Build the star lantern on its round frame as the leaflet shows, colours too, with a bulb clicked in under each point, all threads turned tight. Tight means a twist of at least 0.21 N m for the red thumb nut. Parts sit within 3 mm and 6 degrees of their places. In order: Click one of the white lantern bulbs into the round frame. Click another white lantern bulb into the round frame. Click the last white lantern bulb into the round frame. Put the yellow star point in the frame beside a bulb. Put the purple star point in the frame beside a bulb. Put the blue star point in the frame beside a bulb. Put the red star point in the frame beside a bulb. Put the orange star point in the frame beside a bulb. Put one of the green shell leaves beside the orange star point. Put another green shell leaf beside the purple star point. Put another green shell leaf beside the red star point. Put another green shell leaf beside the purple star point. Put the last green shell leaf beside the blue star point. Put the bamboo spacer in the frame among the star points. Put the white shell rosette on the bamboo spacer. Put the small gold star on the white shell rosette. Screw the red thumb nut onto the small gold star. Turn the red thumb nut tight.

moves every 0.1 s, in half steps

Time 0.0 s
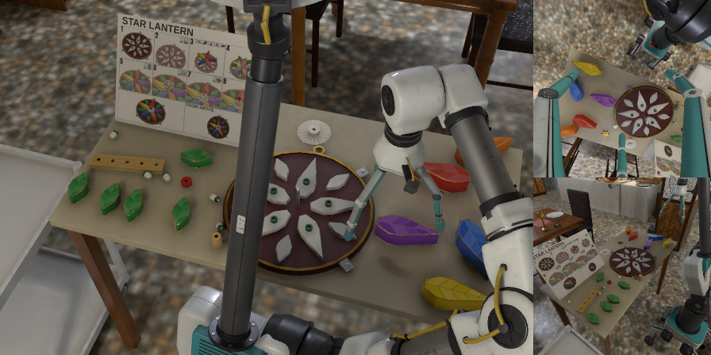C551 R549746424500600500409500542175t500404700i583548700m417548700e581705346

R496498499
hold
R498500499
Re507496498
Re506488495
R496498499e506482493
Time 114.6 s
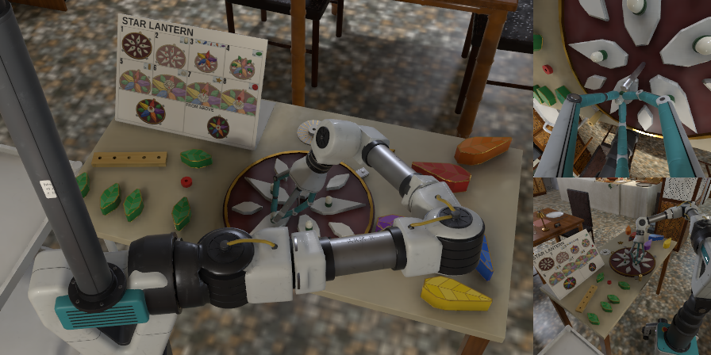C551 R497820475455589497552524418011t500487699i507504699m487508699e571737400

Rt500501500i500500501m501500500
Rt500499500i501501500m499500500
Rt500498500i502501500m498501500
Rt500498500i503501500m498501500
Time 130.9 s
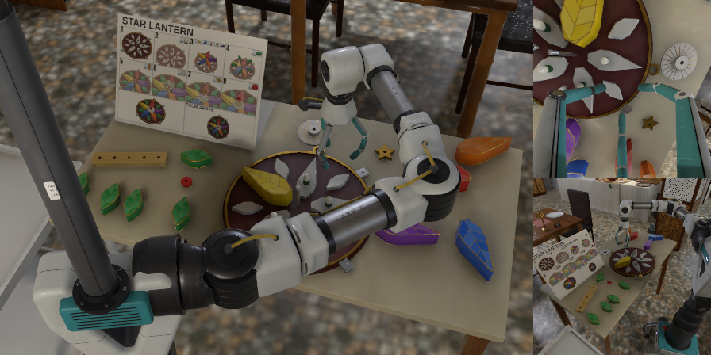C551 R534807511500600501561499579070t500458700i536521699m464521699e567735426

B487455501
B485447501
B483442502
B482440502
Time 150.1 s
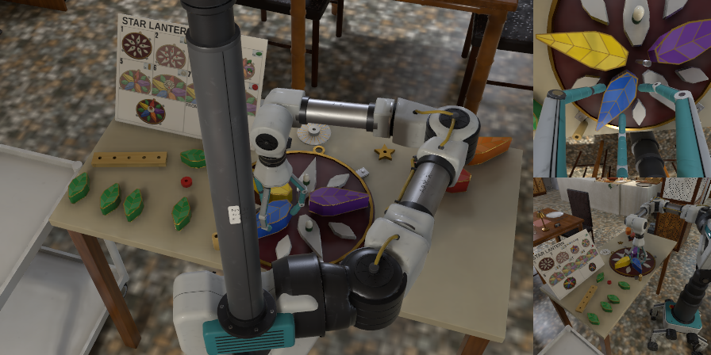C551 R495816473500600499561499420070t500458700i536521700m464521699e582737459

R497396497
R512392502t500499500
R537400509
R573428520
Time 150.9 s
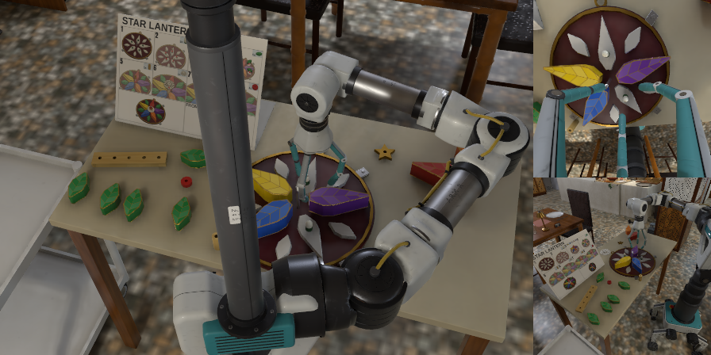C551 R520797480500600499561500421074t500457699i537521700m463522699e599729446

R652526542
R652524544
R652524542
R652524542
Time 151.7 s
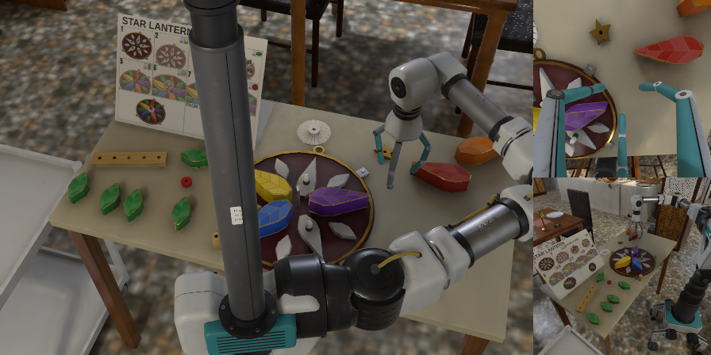C551 R571806495499600499562499421074t500457699i538521700m463522699e619735421

R652524542
R649522541
R641522538
R620520532
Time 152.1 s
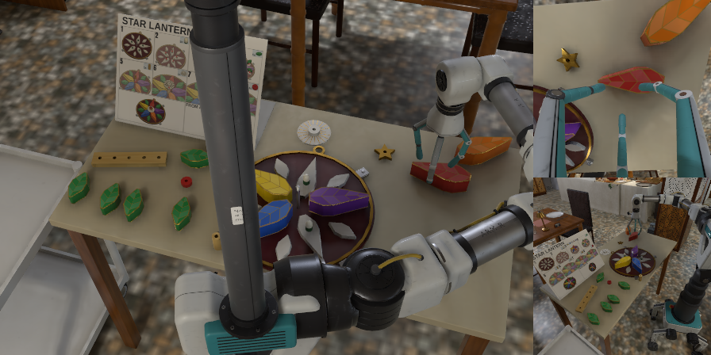C551 R596810502499600499562500422074t500457699i538521700m463522699e622735416

R591514523
R556506515
hold
R508498502
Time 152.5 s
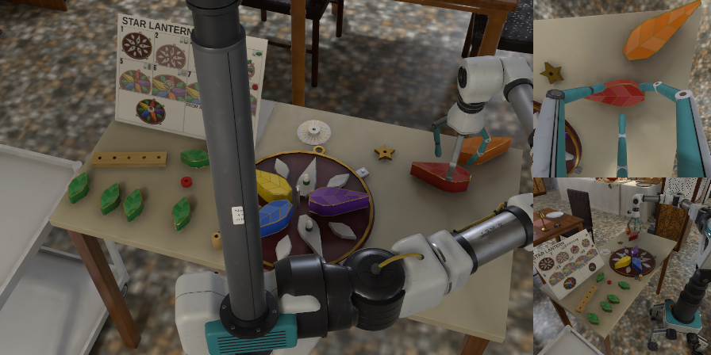C551 R606812504499600500562500422074t500457699i538521700m463522699e622736416

hold
hold
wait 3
R497514497
R499532496
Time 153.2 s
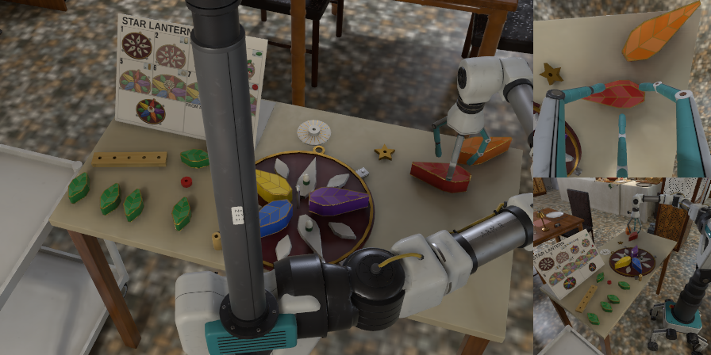C551 R606813505500600500562500422074t500457699i538521700m463522699e622736416

R499542496
R499538498
R497522497
R497510497
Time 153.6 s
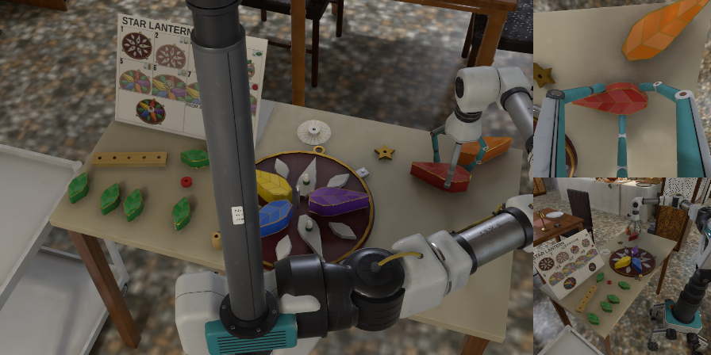C551 R606819504500600500562500422074t500457699i538521700m463522699e621737416

hold
Rt500503500i497499500m502499500
Rt500505500i495498500m504497500
Rt500505500i495497500
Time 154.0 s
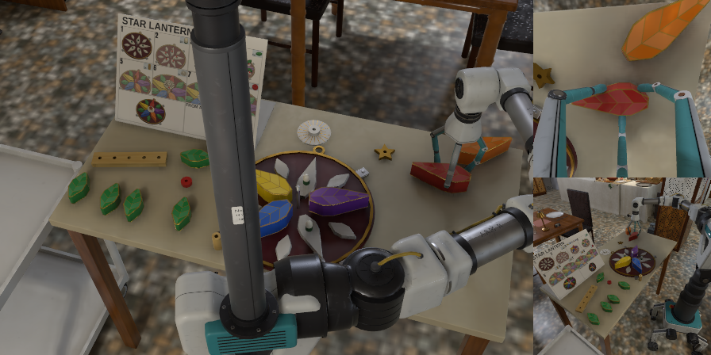C551 R606819504500600500562500422069t500459700i535521700m465521699e622738416

Rt500505500i495497500m504497500
Rt500502500i498498499m502499500
Rt500503499i495498499m506497499
hold
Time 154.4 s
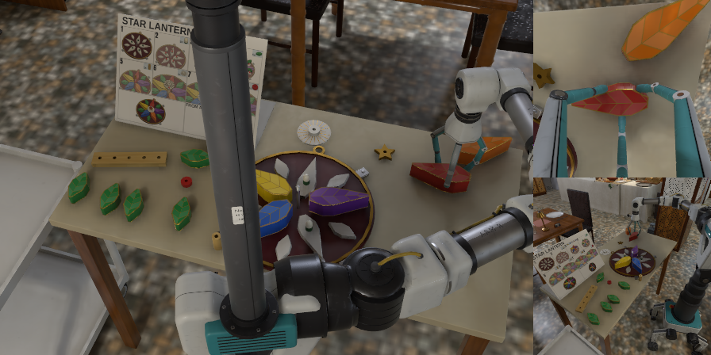C551 R606819504500600500562500422064t500462699i533518699m466520699e622738416

hold
R486472498500506500500
R468452497500514500500i495499499
R426442497500534500500
R385448495500554500500i495500499e485486529
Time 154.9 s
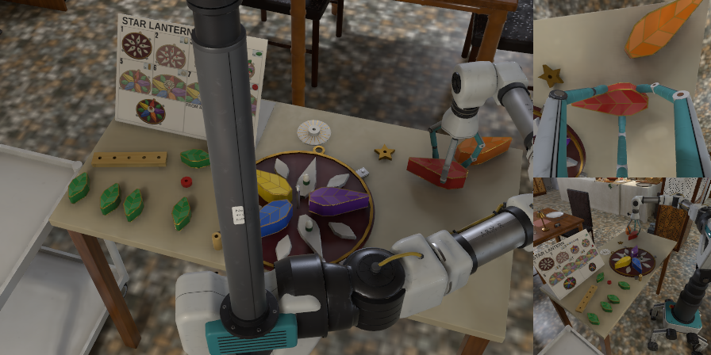C551 R602814504500600500556500417064t500462699i532518699m466520699e621736417

R356458494500570500500e480486540
R341460494500576500500
R339462493500578500500
R339462493500578500500
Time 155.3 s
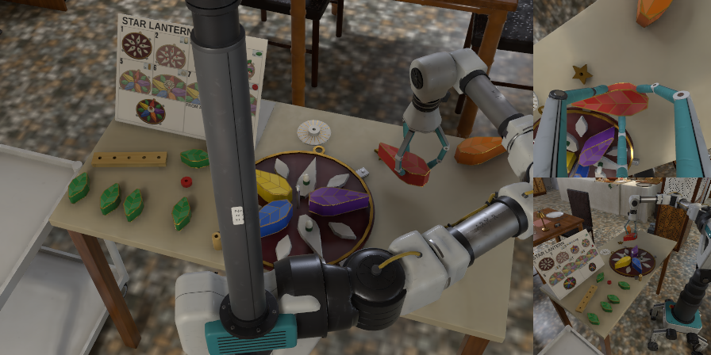C551 R578808504500600500519500402064t500462699i532519699m465520699e618734424

R339462493500580500500
R339462493500580500500
R339462493500580500500e439486578
R339462493499578502500e436482575
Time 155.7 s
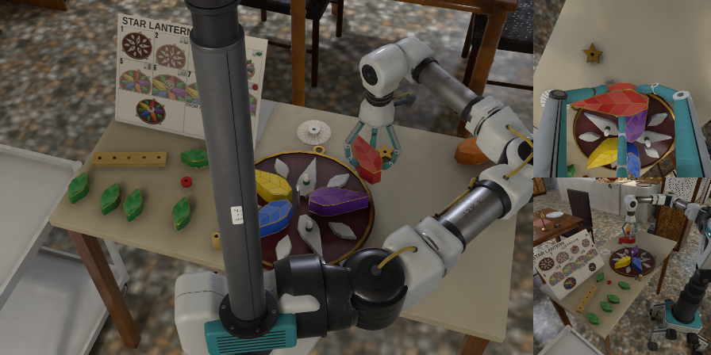C551 R551802504501600500474500403064t500463699i532519699m465520699e609733436

R339462493499578502500
R345468493499578502500
R362494492500568500500
R389524494500556500500
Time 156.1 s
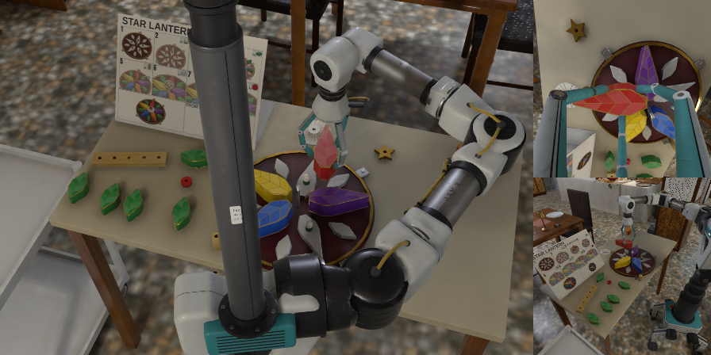C551 R529797503500600500440500420063t500463699i532519699m465520699e596730449

R428544495502536501500
R463548497
R489532497
R499516498
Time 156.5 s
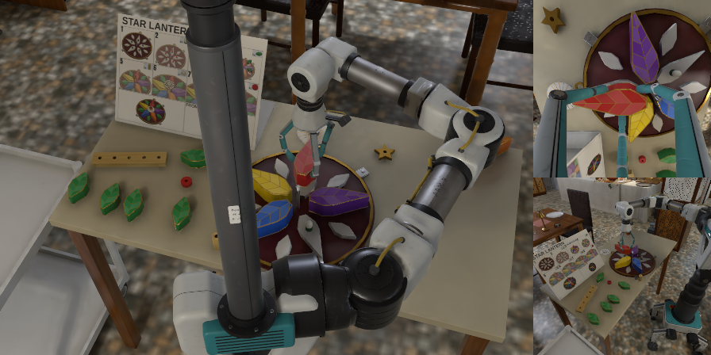C551 R517804503500600500425501434063t500463699i532519699m465520699e591733454

hold
hold
hold
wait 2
R497510495502502499500
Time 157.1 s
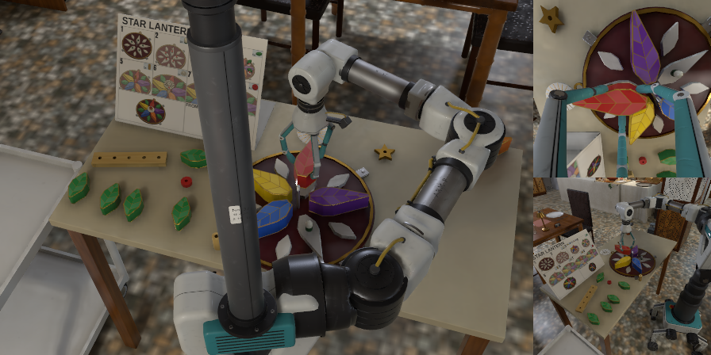C551 R517805503500600501425500434063t500463699i532519699m465520699e591733453

R496524493505502497500
R496532493505502497500i497500500
R497532495
R499530498
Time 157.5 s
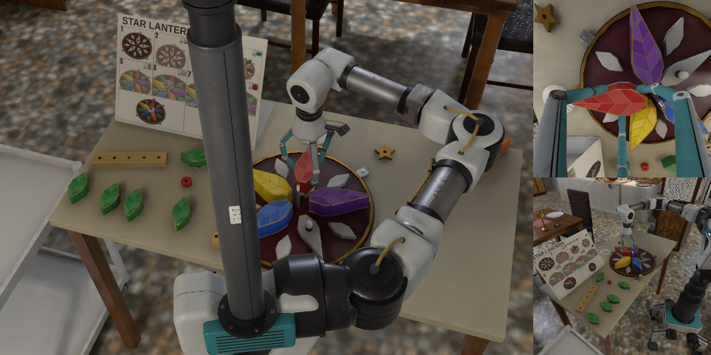C551 R517811502501600503424503435064t500463699i532519699m466520699e591735453

R499528498
R499524498
R499520498
R499518498
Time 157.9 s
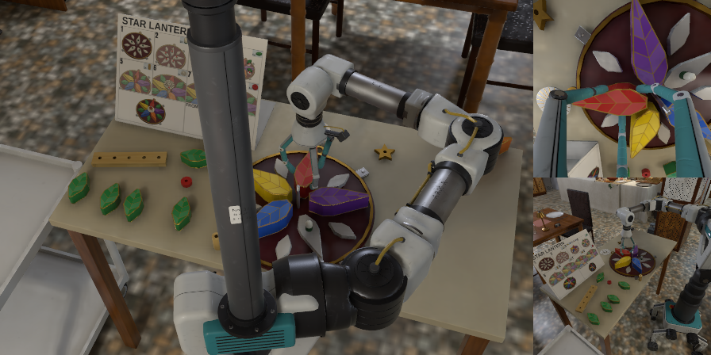C551 R517815502501600503424503435064t500463699i532519699m466520699e591737453

R499518498
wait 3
R499500498t500501500i498500500m504497499
Ri499500500m501499500
Rt500499500i501500500m500501500
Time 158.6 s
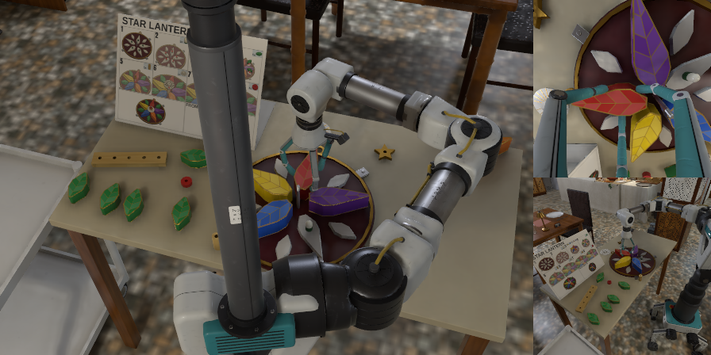C551 R517817502501600503424503435064t500462699i531519699m464520699e591738453

Ri502501500m499501500
Rt500498500m499501500
Rt500498500i503502500m499501500
Rt500498500
Ri504502500
R499494498i505502501m501499500e502492499
R497468497i505503501
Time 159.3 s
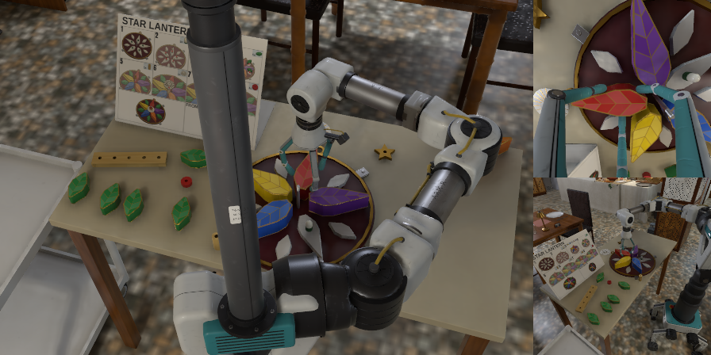C551 R517817502501600503424503435067t500459699i532519699m463521699e591738453

R501438498500498500500t500498500i507504501m499500500
R516414501500490500500i506503500
R539410508500476500500i503501500m499501500
R581438516499454498500i500499500
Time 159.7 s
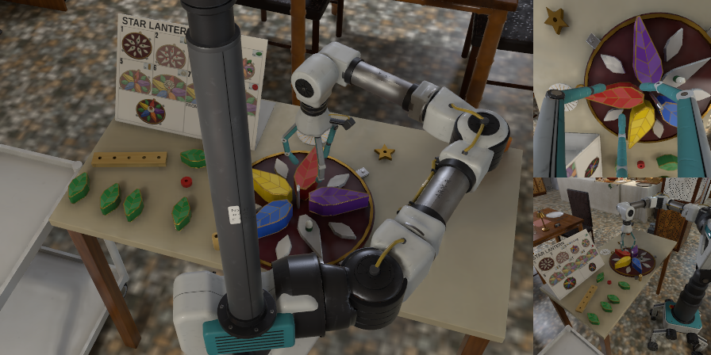C551 R519806503501600503428503431074t500458699i539523700m463521699e593733452

R616470524499434498500
R641498530499422498500t500499501
R651510533498416499500
R655512534498414499500
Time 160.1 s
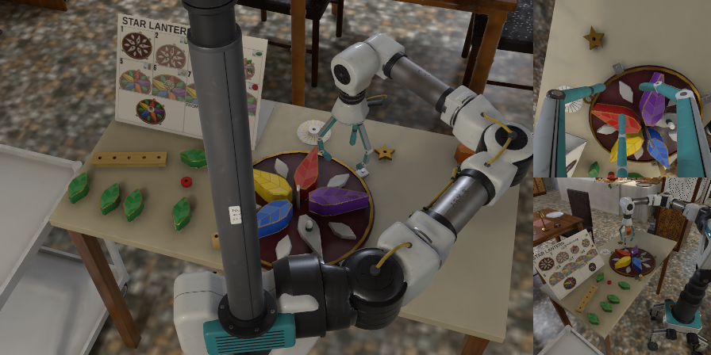C551 R543804508500600502466502406074t500457700i538522700m463522699e603733443

R653514533499412498500e550504444
R653512533499412498500
R653512532499412498500
R653512532499412498500
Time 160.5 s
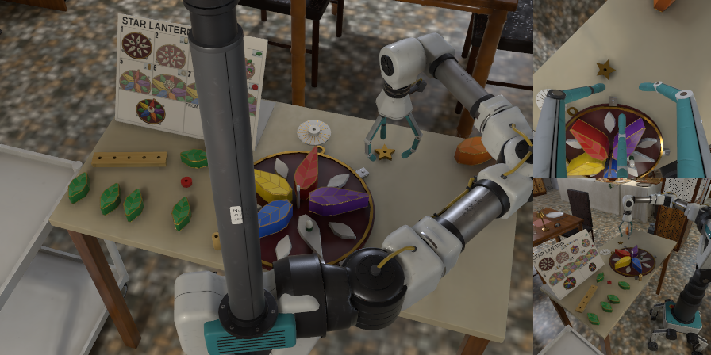C551 R569806514500600501515501401074t500457700i538522700m463522699e610733435

R653514532501410498500
R653512533501410498500
R653512533501412498500
R653512533501412498500
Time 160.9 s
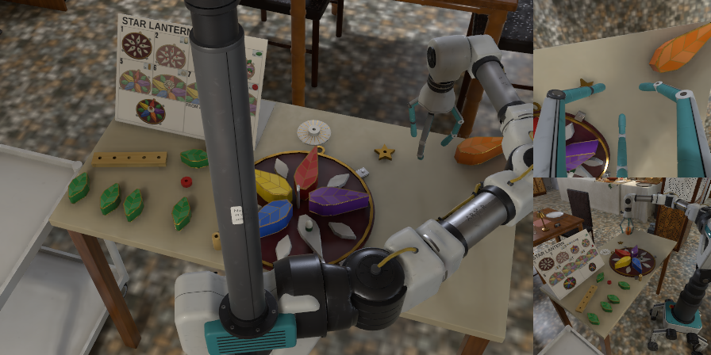C551 R595809520500600500560500420074t500457700i538522700m463522699e613735431

R652514531501412498500
R646512529501416498500
R634510528501422498500
R606508522501438498500
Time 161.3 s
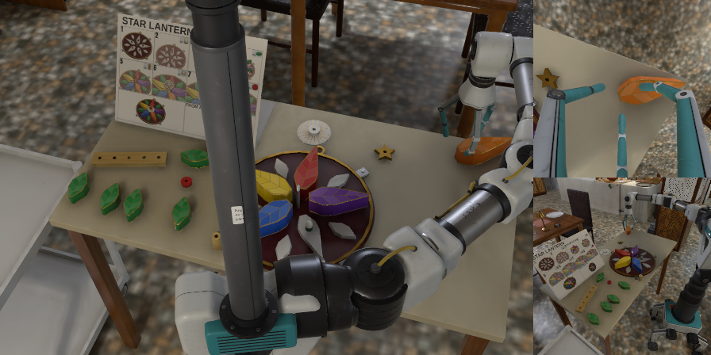C551 R619812525499600500590500456074t500457700i538522700m463522699e611736434

R573504516501454498500
R540500506501474498500
hold
hold
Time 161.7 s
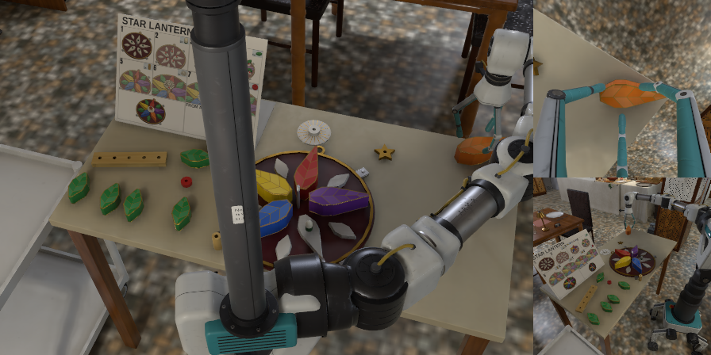C551 R626812526500600500595500470074t500457700i538522700m463522699e608737438

hold
hold
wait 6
R497514495
R497530495
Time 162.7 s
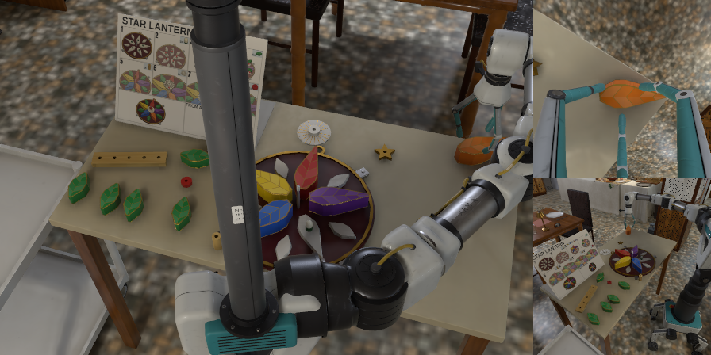C551 R626812526500600500595500470074t500457700i538522700m463522699e608737438

R497540495
R497536497
R497522497
hold
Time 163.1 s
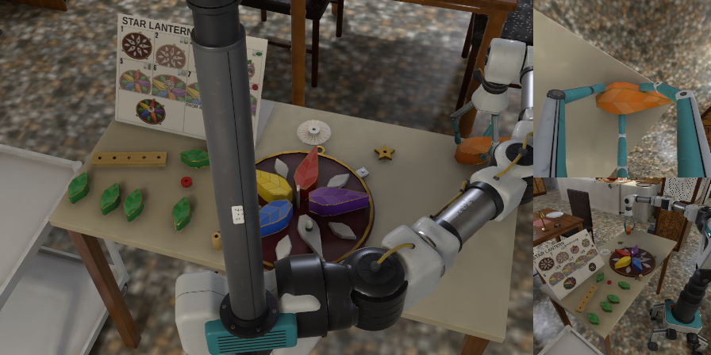C551 R626819526500600500595500470074t500457700i538522700m463522699e608739438

hold
Rt500503500i497499500m502499500
Rt500505500i495498500m504498500
Rt500505500i495498500
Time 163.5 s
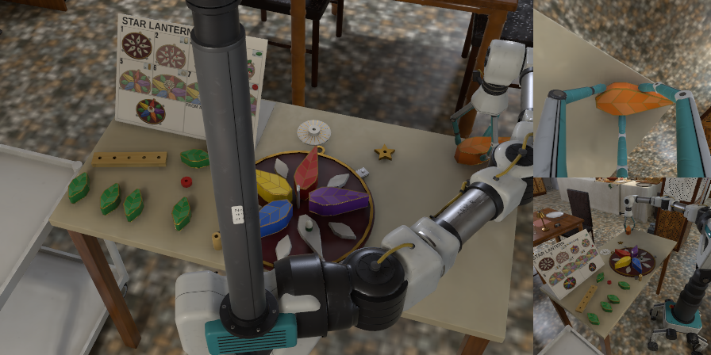C551 R626820526500600500595500470069t500460700i536521700m464521699e608740438

Rt500506500i496497500m504497500
Rt500501500i499499500m500499500
Rt500504499i495497499m506496499
R497498497i495498499
Rt500505499i495498499m507496499
Rt500504499m506496499
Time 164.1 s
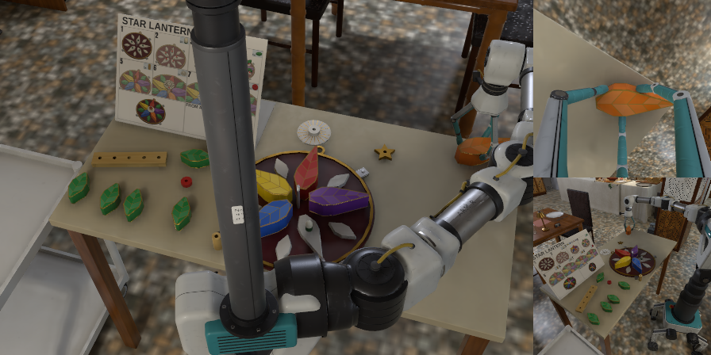C551 R626820526500600500595500470063t500463699i532518699m466520699e608740438

Ri495499499
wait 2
R497472495
R493446494500502500500t500503500i495500500
R475424484500508500500e510466486
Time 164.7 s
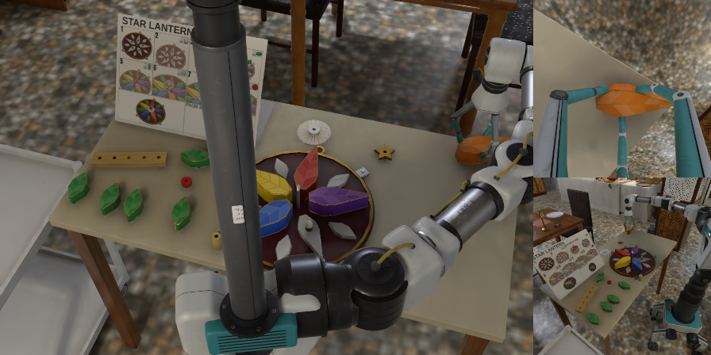C551 R626817526500600500595500470063t500463699i532519699m465520699e608739437

R452420473500518500500
R414438451500532500500
R385458436500542500500
R366476424500550500500
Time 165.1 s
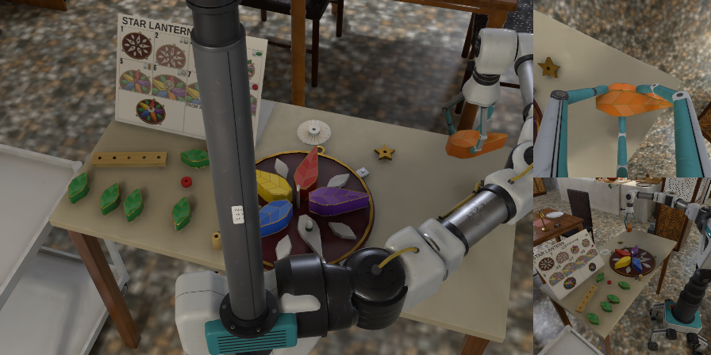C551 R615807520501600500590500456063t500463699i532519700m465520699e614733430

R357482421500554500500
R355486421499556502500
R353486420499556502500
R355486419499556502500
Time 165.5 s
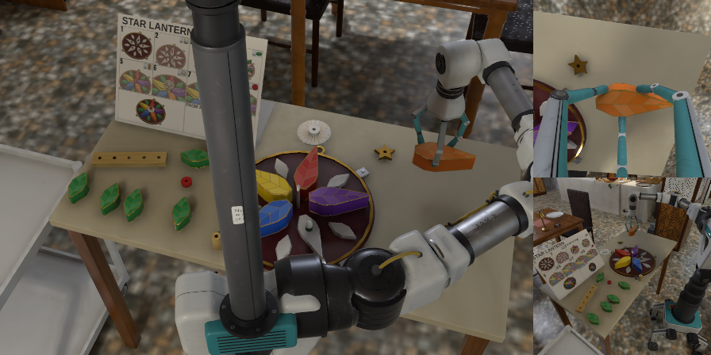C551 R595805510501600501575500434063t500463699i532519700m465520699e619733422

R355486419498556501500
R357486419498556501500e499494502
R355486421499556502500
R355486421499556502500
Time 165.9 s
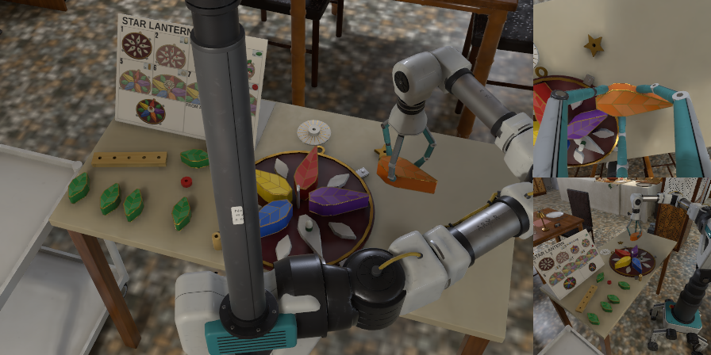C551 R571803497501600500551500414063t500463699i532519700m465520699e619733422

R355486419499556502500
R357486421499556502500
R357486421498556501500e465494552
R357486421498556501500e459488559
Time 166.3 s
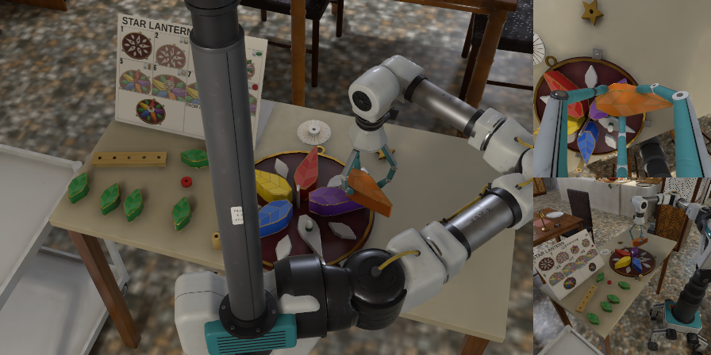C551 R547801484501600501522501402063t500463699i532519700m465520699e614732429

R359488420498556501500
R368498425500552500500
R382512433500546500500
R418526454500532500500
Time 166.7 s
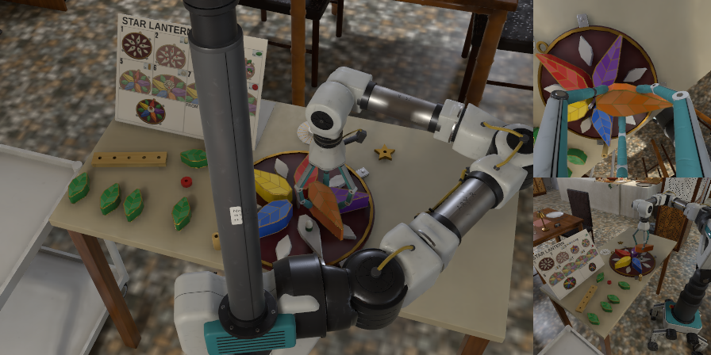C551 R523800471501600500488500401063t500463699i532519700m465520699e605730441

R456536474
R484528489499508502500
hold
hold
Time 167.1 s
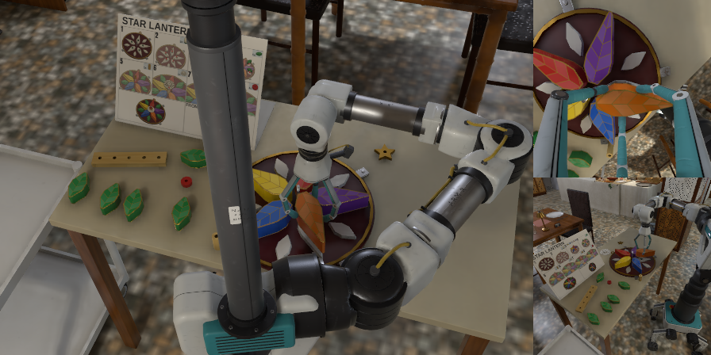C551 R517805468501600500480500402063t500463699i532519700m465520699e602732444

hold
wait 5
R498500499
hold
hold
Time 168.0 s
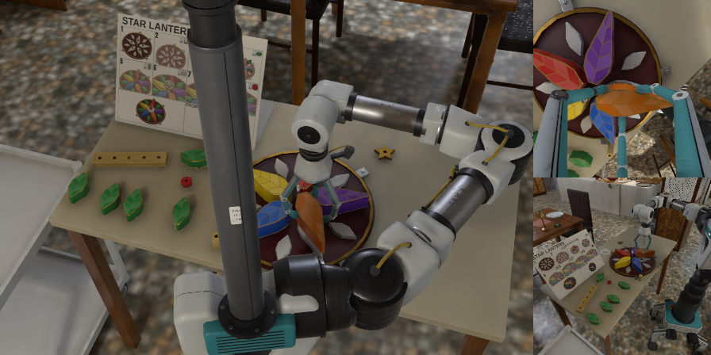C551 R517806468500600500480500402063t500463699i532519700m465520699e602733444

hold
hold
R501514498498498499500
R500532500498496501500
R500546500
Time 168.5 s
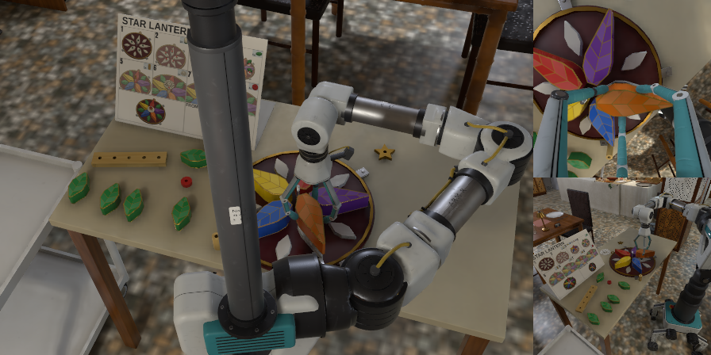C551 R517808468500600499481499402063t500463699i532519700m465520699e602734444

R500548500
R499540498
R499530498
R499522498
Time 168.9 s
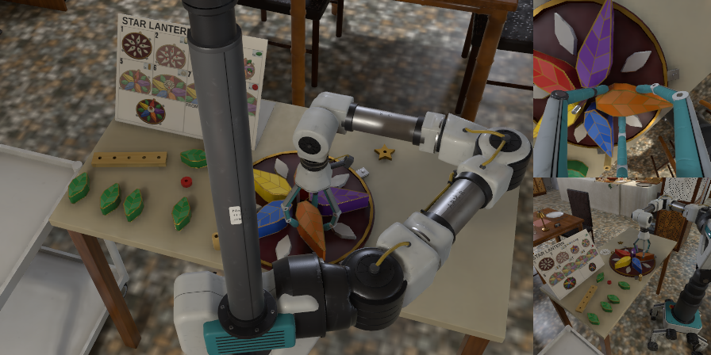C551 R517815468500600499482499402063t500463699i532519700m465520699e602737444

R499518498
R498512499e503500497
hold
hold
